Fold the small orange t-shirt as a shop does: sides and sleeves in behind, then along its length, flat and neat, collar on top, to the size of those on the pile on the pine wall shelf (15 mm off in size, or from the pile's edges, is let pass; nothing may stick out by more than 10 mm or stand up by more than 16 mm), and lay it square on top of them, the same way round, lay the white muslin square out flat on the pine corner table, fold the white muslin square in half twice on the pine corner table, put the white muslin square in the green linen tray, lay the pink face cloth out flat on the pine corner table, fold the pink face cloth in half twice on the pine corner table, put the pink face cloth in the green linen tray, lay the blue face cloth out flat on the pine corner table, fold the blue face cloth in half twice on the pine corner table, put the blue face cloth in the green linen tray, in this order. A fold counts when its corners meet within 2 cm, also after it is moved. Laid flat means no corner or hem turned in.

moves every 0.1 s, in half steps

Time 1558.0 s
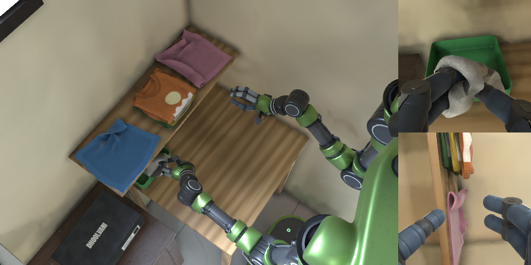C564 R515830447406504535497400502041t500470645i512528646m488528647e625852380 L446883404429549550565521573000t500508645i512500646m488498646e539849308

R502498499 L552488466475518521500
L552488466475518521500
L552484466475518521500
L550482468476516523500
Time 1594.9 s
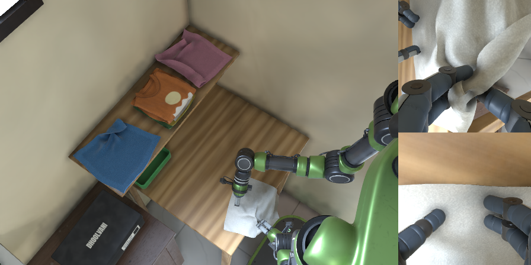C564 R521923382500600500523500597040t500471645i512528646m488528646e608851385 L543925350456565562555574461000t500508644i512500646m488497646e556838244

L504502499t500520501i500474500m500483500
R502500499 L504502499497500497500t500524502i500474501m500475501
L504502499497500497500t500522503i500476501m500477502
L502500499497500497500t500509501i500489500m500487501
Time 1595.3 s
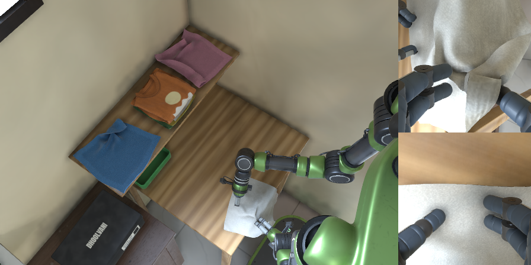C564 R521923382500600500523500597040t500471645i512528647m488528646e608851385 L544925350457566562556573461034t500528645i512476646m488476646e557838244

L502500499497500497500i500496500m500496500
L502500499t500499500
L504502499499500496500
L504502499499500496500
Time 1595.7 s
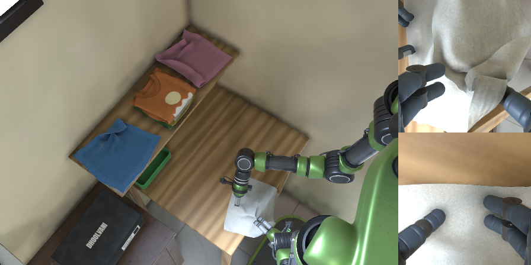C564 R521923382500600500523500597040t500471645i512528647m488528646e608851385 L544925349459568561557571460041t500530645i512472646m488472646e558839245

L503500497496500495500
L506498492496500495500
L508494487494500494500
L511492482493500492500
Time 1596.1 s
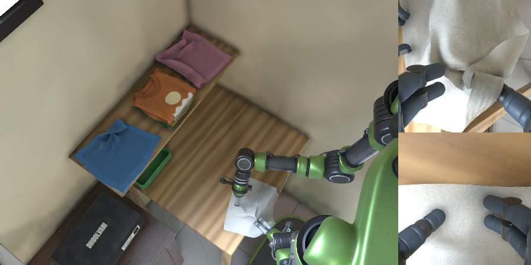C564 R521923382500600500523500597040t500471645i512528647m488528646e608851385 L544925348461570559559569458041t500530645i512472646m488472646e559838244

L512490479492500490500
L513492477492500490500
L511490477492500490500
Ri500500499 L503478478492500488500
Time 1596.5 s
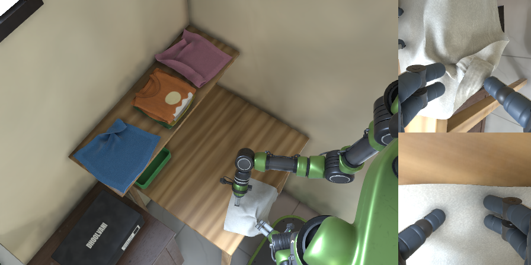C564 R521923382500600500523500597040t500471645i512528647m488528646e608851385 L546924345464575556563564455040t500530645i512472646m488472646e561837243

L494464481491500486500
L486452484491500486500
L484448484491500486500
L482446485491500486500
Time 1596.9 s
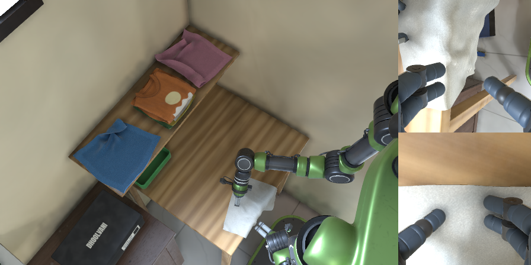C564 R521923382500600500523500597040t500471645i512528646m488528646e608851385 L545918342470580553567557453040t500530645i512472646m488472646e571836242

Ri500500501 L482448485491500486500
L487462487
L494478494
hold
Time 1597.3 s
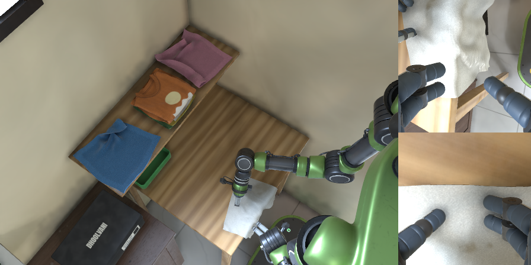C564 R521923382500600500523500597040t500471645i512528646m488528646e608851385 L543912340475583550571551450040t500530645i512472646m488472646e580836245

hold
L500498500
hold
Ri500501500
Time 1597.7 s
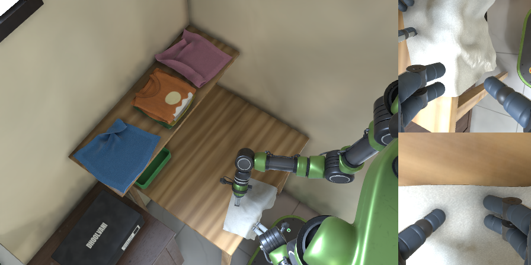C564 R521923382500600500523500597040t500471645i512528647m488528646e608851385 L542911340475583549571550450040t500530645i512472646m488472646e580836245

hold
hold
hold
hold
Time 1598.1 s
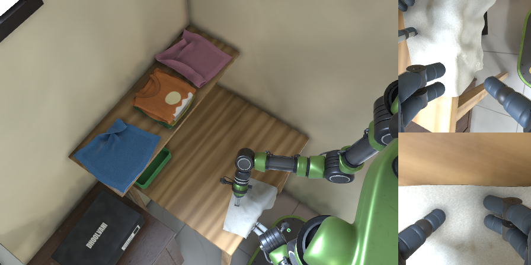C564 R521923382500600500523500597040t500471645i512528646m488528646e608851385 L542911340475583549571550450040t500530645i512472646m488472646e580836245

hold
hold
hold
Ri500501501
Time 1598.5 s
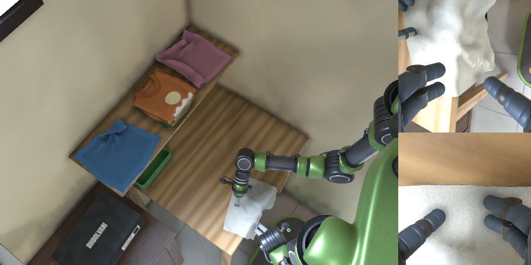C564 R521923382500600500523500597040t500471645i512528646m488528646e608851385 L542911340475583549571550450040t500530645i512472646m488472646e580836245

hold
hold
hold
hold
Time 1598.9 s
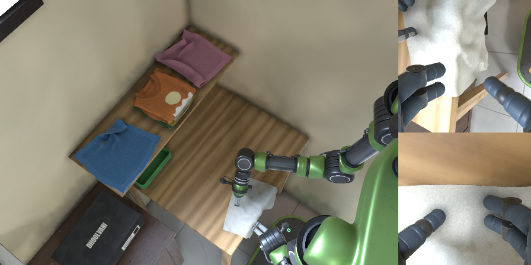C564 R521923382500600500523500597040t500471645i512528647m488528646e608851385 L542911340475583549571550450040t500530645i512472646m488472646e580836245

hold
hold
hold
Ri500501500
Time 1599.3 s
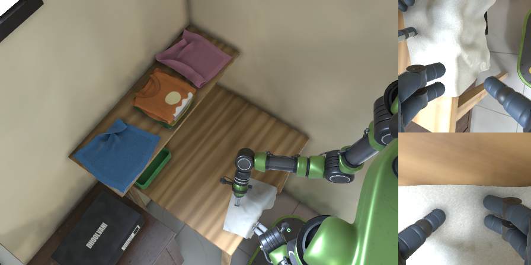C564 R521923382500600500523500597040t500471645i512528647m488528646e608851385 L542911340475583549571550450040t500530645i512472646m488472646e580836245

hold
hold
L492496501497488497500
L482492502495476491500
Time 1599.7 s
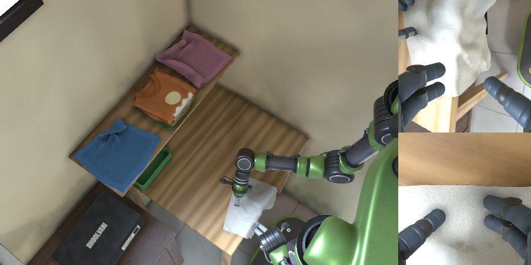C564 R521923382500600500523500597040t500471645i512528647m488528646e608851385 L542911340475584549571550451040t500530645i512472646m488472646e580836246

L473490503494466487500
L472488503494462487500
L472488503492460488500
L472488503492460488500
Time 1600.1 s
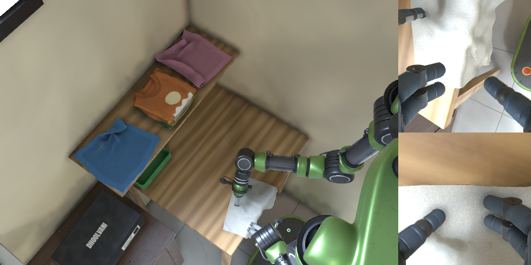C564 R521923382500600500523500597040t500471645i512528646m488528646e608851385 L538910340472586542581544462040t500530645i512472646m488472646e582838251

L470488504491460486500
L470488504493460485500
L469488502494460487500
L469488502494460487500
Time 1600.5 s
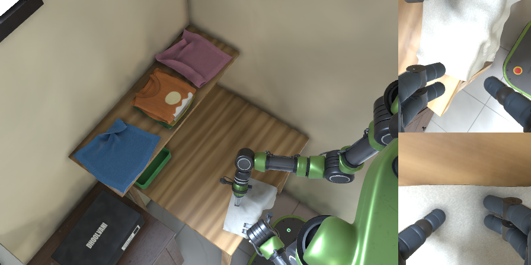C564 R521923382500600500523500597040t500471645i512528646m488528646e608851385 L533908340471591531592536482040t500530645i512472646m488472646e583841257

L469490502494460487500
Ri500502501 L470492504494458487500
L472496505495458485500
L475498506497458486500
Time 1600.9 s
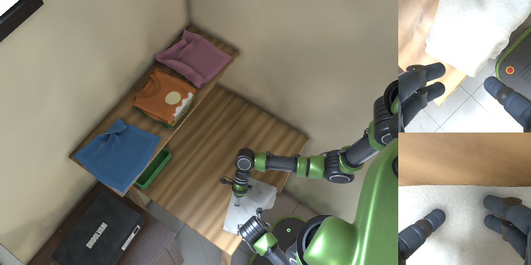C564 R521923382500600500523500597040t500471645i512528647m488528646e608851385 L528907341472594521596529502040t500530645i512472646m488472646e582843263

L477502508499458485500
L477504508499458485500
L477506508501456485500
L477508508501456485500
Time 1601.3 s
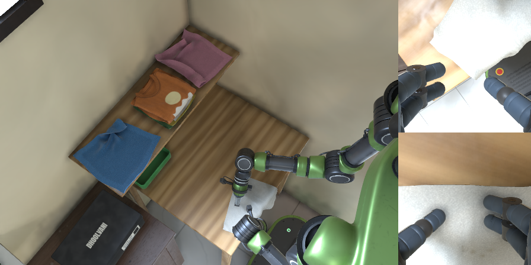C564 R521923382500600500523500597040t500471645i512528647m488528646e608851385 L524907341475596515595522521040t500530645i512472646m488472646e581845268

L478508510501456485500
Ri500502500 L478508510501458485500
L478508510501458485500
L477508508501458485500
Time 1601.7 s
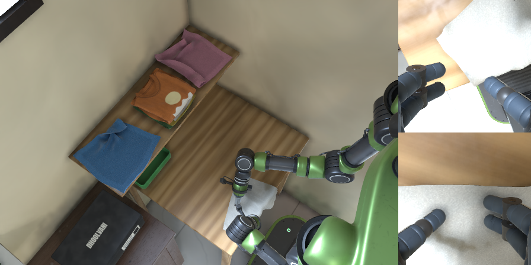C564 R521923382500600500523500597040t500471645i512528646m488528646e608851385 L520909343481598510588513545040t500530645i512472646m488472646e580847273

L477508508499456485500
L477508508500456487500
L479508507502456487500
L479508507502458487500
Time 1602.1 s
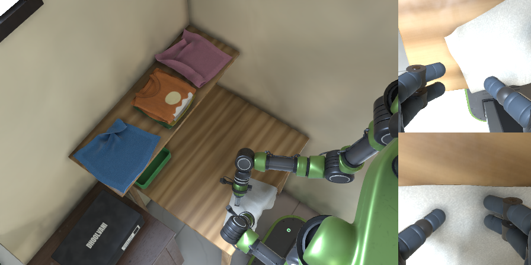C564 R521923382500600500523500597040t500471645i512528646m488528646e608851385 L517910344487599506576506565040t500530645i512472646m488472646e578848276

Ri500502501 L479510507501460485500
L479512507500460487500
L485516507498464488500
L488520508499468490500
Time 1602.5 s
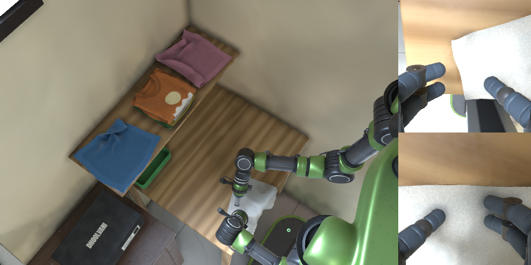C564 R521923382500600500523500597040t500471645i512528647m488528646e608851385 L513912345493600504560501580040t500530645i512472646m488472646e576849279

L492526507497474492500
L496530506497476492500
L498530505496480493500
L498528505498482494500
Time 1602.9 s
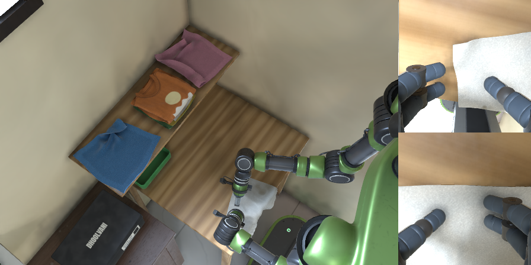C564 R521923382500600500523500597040t500471645i512528647m488528646e608851385 L512917346498600501549500587040t500530645i512472646m488472646e575849280

L499526504499486496500
L501524502499490498500
L503520501
L502518499
